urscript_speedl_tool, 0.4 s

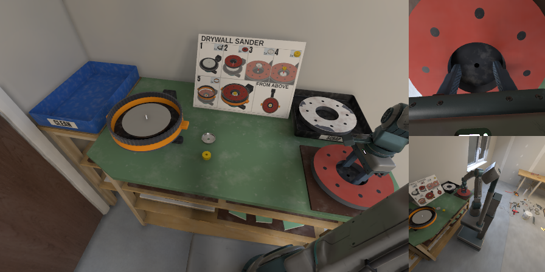R 464 542 329, 0 100 0, 5 0 100, 54. Base. Head 8 48. Camera 592, 0 75 66, 100 0 0

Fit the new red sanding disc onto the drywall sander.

speedl(in_tool([0.001, 0.000, 0.013, 0.00, 0.00, 0.00]), a=5)
rq_move(87)
set_base([0.000, 0.000, 0.000])
set_head([0.00, 0.00])
